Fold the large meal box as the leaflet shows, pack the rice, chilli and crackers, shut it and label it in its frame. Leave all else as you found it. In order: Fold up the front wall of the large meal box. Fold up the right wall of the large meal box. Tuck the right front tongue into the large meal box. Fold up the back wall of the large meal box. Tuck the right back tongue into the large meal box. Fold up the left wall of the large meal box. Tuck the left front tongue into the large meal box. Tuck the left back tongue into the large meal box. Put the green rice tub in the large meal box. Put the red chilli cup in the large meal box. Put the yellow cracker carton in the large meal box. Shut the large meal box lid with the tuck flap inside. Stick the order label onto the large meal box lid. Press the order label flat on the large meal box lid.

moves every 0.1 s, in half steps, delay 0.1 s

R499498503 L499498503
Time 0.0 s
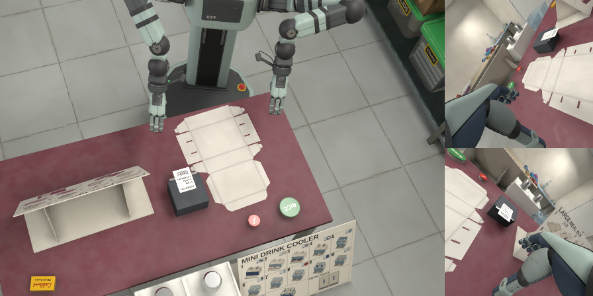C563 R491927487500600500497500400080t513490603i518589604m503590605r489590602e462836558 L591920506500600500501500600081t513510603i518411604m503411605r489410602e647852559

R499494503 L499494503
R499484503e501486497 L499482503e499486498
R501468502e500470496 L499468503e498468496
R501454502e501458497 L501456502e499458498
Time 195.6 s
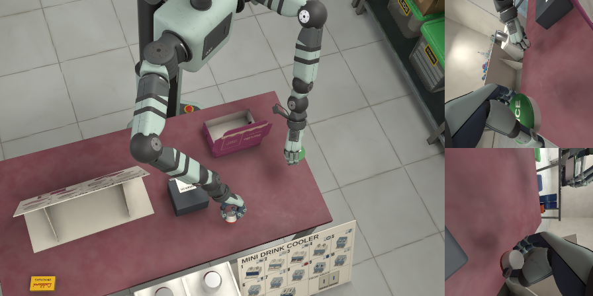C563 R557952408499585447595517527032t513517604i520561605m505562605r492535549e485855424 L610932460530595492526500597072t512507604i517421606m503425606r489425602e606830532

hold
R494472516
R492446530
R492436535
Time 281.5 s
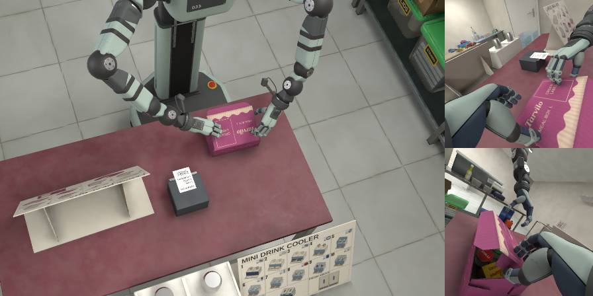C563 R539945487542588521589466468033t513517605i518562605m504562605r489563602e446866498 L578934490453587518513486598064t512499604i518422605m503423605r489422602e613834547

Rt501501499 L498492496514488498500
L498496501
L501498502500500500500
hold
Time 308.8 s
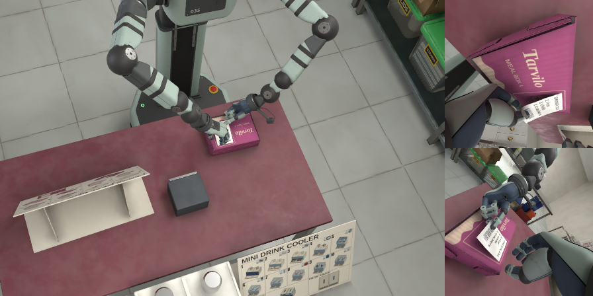C563 R543938475502600493600498503019t513523604i518555605m504556605r489556603e464847490 L552947495424520438521418447000t513464604i514456605m505462552r492464547e628866549

R536526516500500500500
R524526513e523530498
R512526508
R503526505 L498498501
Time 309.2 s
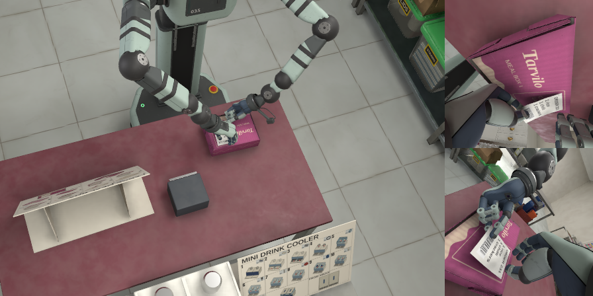C563 R551944478502600493600498503019t513523604i518555605m504556605r489556603e472852490 L552947495424520438521418447000t513464604i514456605m505462552r492464547e628866549

R498524505 L499500498
R497520503 L501500497
R499518503 L501500497
hold
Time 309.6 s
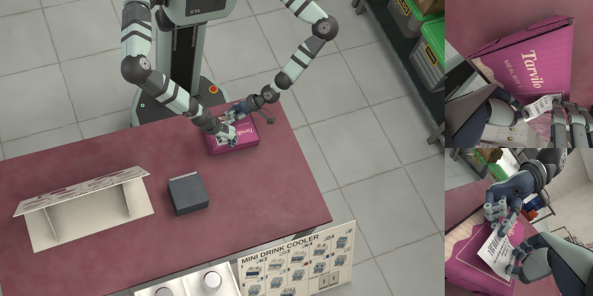C563 R551950478502600493600498503019t513523604i518555605m504556605r489556603e473856490 L553947494424520438521418447000t513464604i514456605m505462552r492464547e628866549

hold
Ri500501501
R496508502
Rt500501501 Lt502492497i501508497
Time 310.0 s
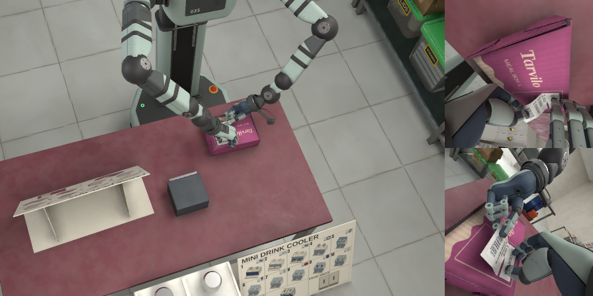C563 R551950478502600493600498503020t512523604i517555605m504556605r489556603e474857490 L553947494424520438521418447000t513465604i514456605m505462552r492464547e627866549

Ri500502501 Lt500497499i500503499
L497500503t500501500i500499500
Ri500502500
Lt500501500i500499500
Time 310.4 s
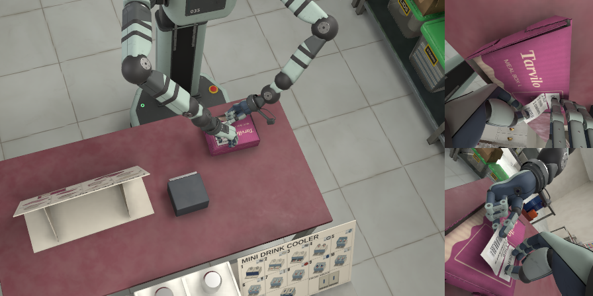C563 R551950479502600493600498503019t512523605i517555606m504556605r489556603e474856490 L553947494424520438521418448000t513465604i514456605m505462552r492464547e627866549

Ri501503500 L497498503t500501500i500499500
Ri500501500 L498498505t500503500i500496500
Ri500499500 L497498512t500508500i499492500m500501502r500501502
Rt500501500 L498498521i499490499m500501503r500502505
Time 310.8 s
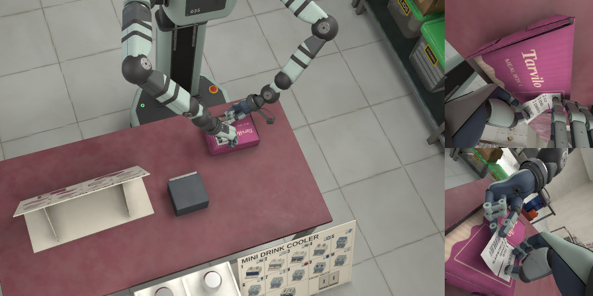C563 R551950478502600493600498503021t513523605i518557606m504556605r489556603e474856490 L552947494424520438521418448000t513467604i514454605m505462552r492464547e628866549

Rt500501499 L497498528i498491499m500501507r500502506
Rt498500499 L498498529i498493499r500501505
Rt496499499 L497498532m500500505r500500504
Rt496499500 L497498532i498497500m500500504
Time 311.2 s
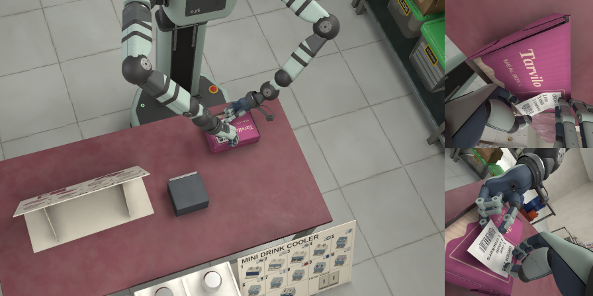C563 R552950479502600494600498504018t516525604i518555605m504556605r489556603e474856490 L552947498424520438521417448007t513474605i514445604m505464558r492466553e629866551

Rt495498500 L502494532m500500502r500500502
Rt497498501 L513488527i499500501m500500502
Ri500502500 L521482526i499502501
L528476527i499503501
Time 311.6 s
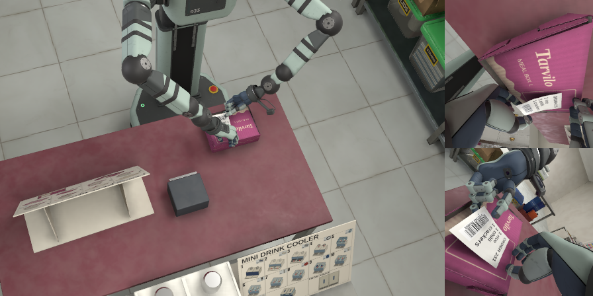C563 R552950479503600493600498503018t513524604i518554605m504556605r489556603e474857490 L553946504424520438521418448009t513474604i512442605m505464561r492466555e632865554

Rt499498501 L530472528i499504500
Rt498497501 L529472529i499504500
Rt498496501 L516482517498500501500
L505494506i499503499
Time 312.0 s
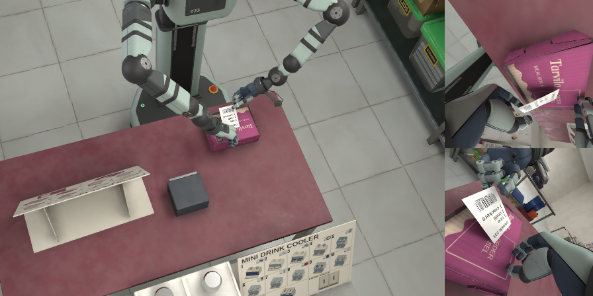C563 R551950479502600493600498503018t513525604i518556605m504556605r489556603e474857490 L559941510424520438521418448007t513474605i512445606m505464562r492466555e637860562

Rt498496501
Rt498496501i500499500
Rt498495501 Li499500500
hold
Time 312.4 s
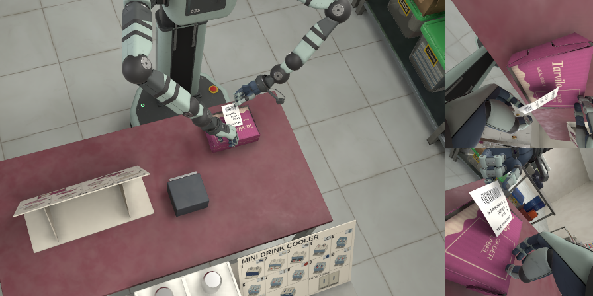C563 R552950479502600493600498503018t513525604i518556605m504556605r489556603e474857490 L560940511424519438522417448006t513474605i513448605m505464562r492466555e638860564

hold
Rt498494500 L499500498
Li499500500
hold
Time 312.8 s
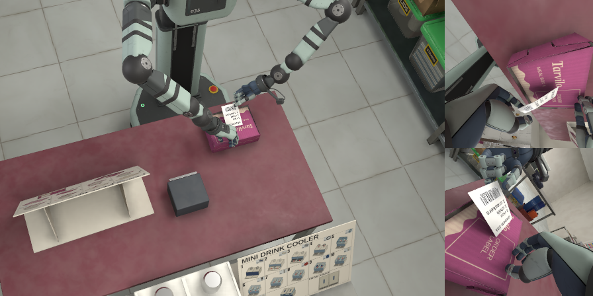C563 R552950479502600493600498503018t513524604i518555605m504556605r489556603e474857490 L560940511424519438522417448006t513474605i513447605m505464562r492466555e638860563

Ri500501500
Rt498495501
Rt499500500i500499500m500499499 Li499500500
Rt500506499i500497499m500498499
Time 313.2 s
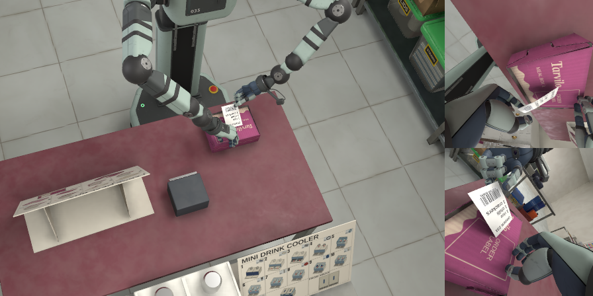C563 R552950479502600493600498503019t513523604i518555605m504556605r489556603e474857490 L561940511424519438522417448006t513474605i513447606m505464562r492466555e638860563

R491496500t501511498i500494499m500496499
R491478500t501511497i500493498 Li499500499
R487462500t501508498 L496496495502498504500
R473456504502498499500t499492502i500506501m500503501 L491488489502494508500
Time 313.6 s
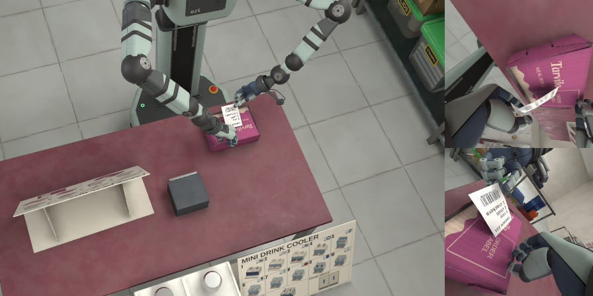C563 R551948478502600493600498503007t513531602i518550604m504552604r489556603e473855490 L561940510424519438522417448006t513474605i513447606m505464562r492466555e638860563

R460456503501496497500i500507502 L486486484501492513500i499499500
R461466502501496497500t499490503 L488490483501494513500
R478484501
Rm500501500
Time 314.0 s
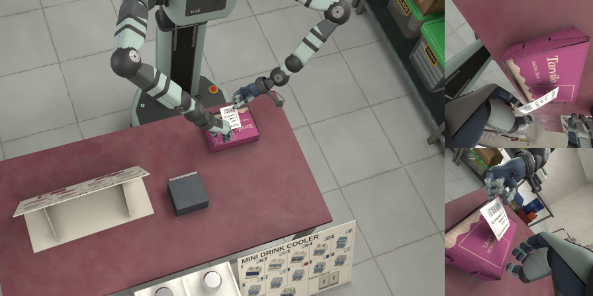C563 R544940479503600494600497505017t513525604i518555605m504555605r489556603e465848490 L559938507426514435530420448007t513474605i513447605m505464562r492466555e638861563

hold
hold
R490492502 L492500488500494509500
R481486502 L486500474499488518500
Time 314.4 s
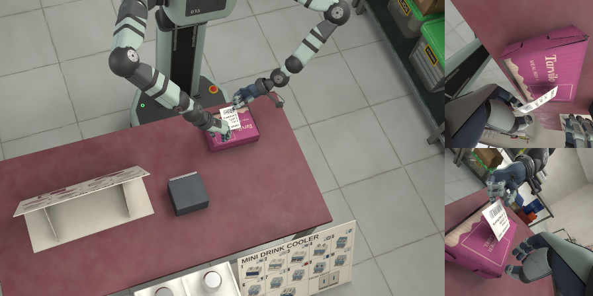C563 R544940479503600494600497505020t512523605i518555605m504556605r489556603e464848490 L559938507426514435531420448007t513474605i513446605m505464562r492466555e638862563

L484502470500488520500
R495496503 L486506474502490519500
L486506475501490517500
L487506477502490514500i499500501
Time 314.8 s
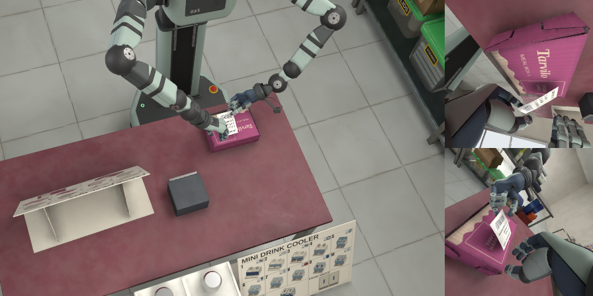C563 R541938479503600494600497505020t512523605i518555605m503556605r489556603e462846491 L556938500430504429546426450007t513474605i513446605m505464562r492466555e636868561

L492504486502494510500
hold
hold
Li499501499
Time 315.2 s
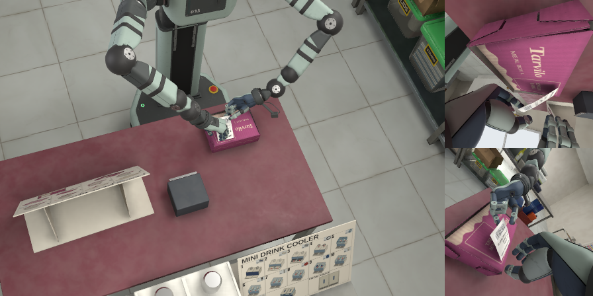C563 R541938479503600494600497505020t512523605i518555605m503556605r489556603e462846491 L554939497433500426553431452007t513474605i512446606m505464562r492466555e634872560

hold
hold
L499498503
hold
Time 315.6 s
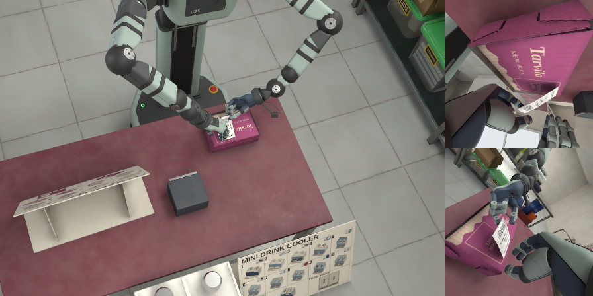C563 R541938479503600494600497505020t512523605i518555605m503556605r489556603e462846491 L554939497433500426553431452006t513474605i513447605m505464562r492466555e634872560

hold
Li499499500
hold
hold
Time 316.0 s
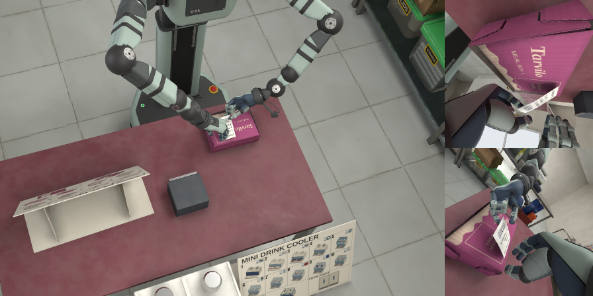C563 R541938479503600494600497505020t512523605i518555605m503556605r489556603e462846491 L554939497433500426553431452006t513474605i513447605m505464562r492466555e634872560

R518510511 L496500502500502500500
R537524523499500498500 L496502500500504500500
R541530527 L497506499501506502500
R534528522 L497506499
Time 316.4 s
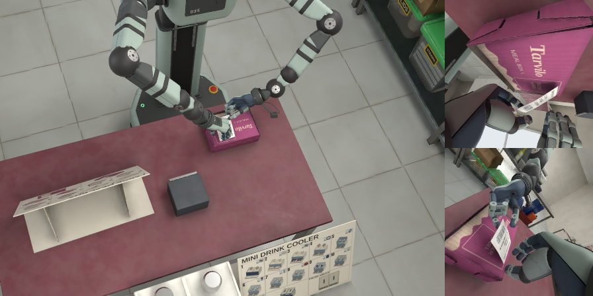C563 R545940481504600494600497505020t512523605i518555605m503556605r489556603e466848490 L554940497432500427553431451007t513474605i513446605m505464562r492466555e634872560

R519526513 L496506502505502502500
R506524508 L495508504508502503500
R499522503 L495510504511500504500
R498516501 L497510503512500503500
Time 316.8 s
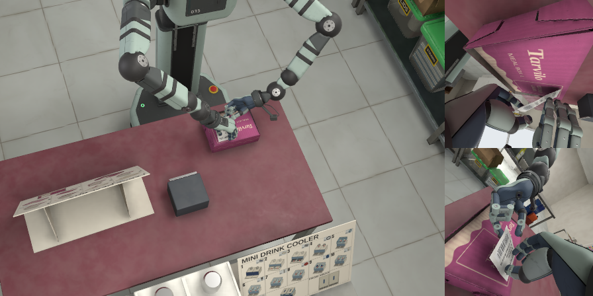C563 R550947484504600494600497505020t512523605i518555605m503556605r489556603e471853490 L554941497430501428553434447007t513474605i513446605m505464562r492466555e633873558

R498514501 L499510503515500504500
R499510503 L499508503513500505500
R499506503 L498506501508500503500
hold
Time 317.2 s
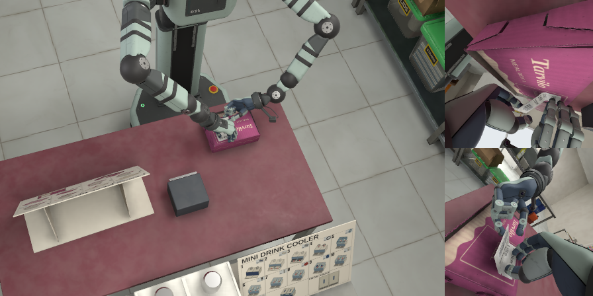C563 R550950484504600494600496505020t513523605i518555605m503556605r489556603e472855489 L553944497430506429555441441007t513474605i513446605m505464562r492466555e632874558

hold
hold
hold
hold
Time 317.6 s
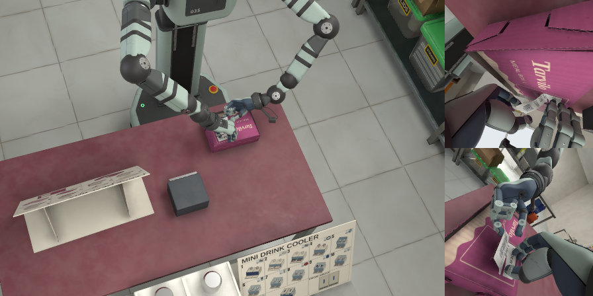C563 R551950484504600494600496505020t512523605i518555605m503556605r489556603e472856490 L553944497430507429555442440007t513474605i513447605m505464562r492466555e632875557

hold
R498502501500502500500 L502498499500504500500
R497502499500506500500 L503498497500506500500
R497500497500508500500t500501499 L502500495500508500500i500501500
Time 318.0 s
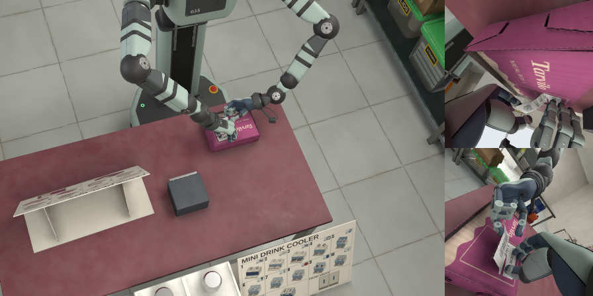C563 R551950484504600494600497505020t513523605i518555605m503556605r489556603e472856490 L554944497429507429555442440007t513474605i513446605m505464562r492466555e631875557

R497500497500508500500 L502500495500508500500
R498500496 Li500501499
hold
hold
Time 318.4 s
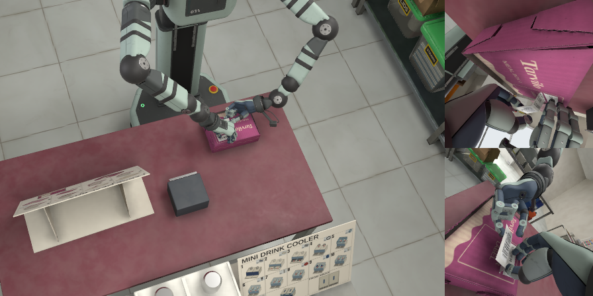C563 R550950483503600494600497500019t513524604i518555605m503556605r489556603e472856490 L554944496426507433552442437006t513474605i513447605m505464562r492466555e630874555

Rt499499501
hold
Li499500501
R497500503 L499500503500498500500
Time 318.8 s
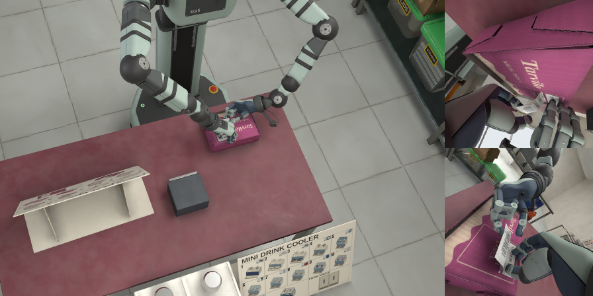C563 R550950483503600494600497500019t513524604i518555605m503556605r489556603e472856490 L554944496426507433552442437006t513474605i513447605m505464562r492466555e630874555

R499500507497494499500 L496500506504494500500
R498500510495490498500t500498500 L494500507507490501500i499500500
R500502509496492500500 L495500504504492500500
R498506505 L496498502i499499500
